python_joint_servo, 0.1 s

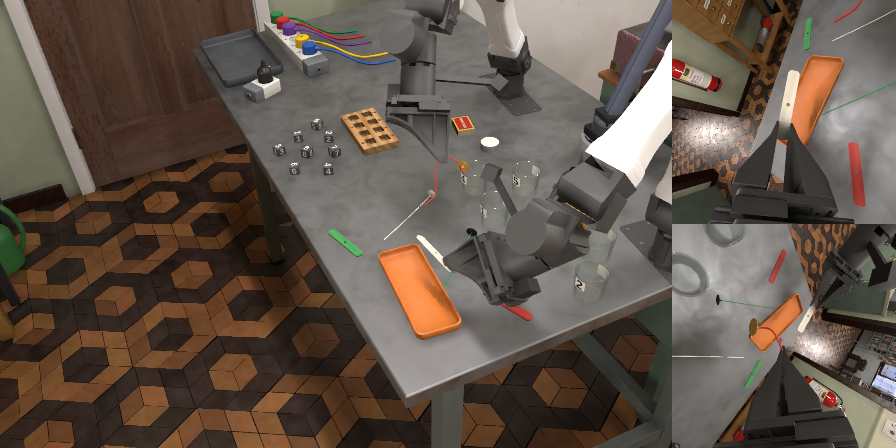R joints 43 31 64 46 74 65, 394 124 182, 26 61 -75, 18 73 66, 0. L joints -18 -1 130 14 55 90, 443 287 111, 65 -39 -65, -75 -25 -61, 14. Camera 748 987 828, -15 -75 -64, -96 26 -9
right.servo_j([0.747, 0.539, 1.117, 0.802, 1.297, 1.126])
right.gripper.move(0.000)
left.servo_j([-0.322, -0.012, 2.265, 0.238, 0.961, 1.570])
left.gripper.move(0.014)

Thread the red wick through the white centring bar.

right.servo_j([0.731, 0.539, 1.117, 0.779, 1.235, 1.242])
left.servo_j([-0.283, -0.018, 2.293, 0.119, 0.951, 1.567])
left.gripper.move(0.011)
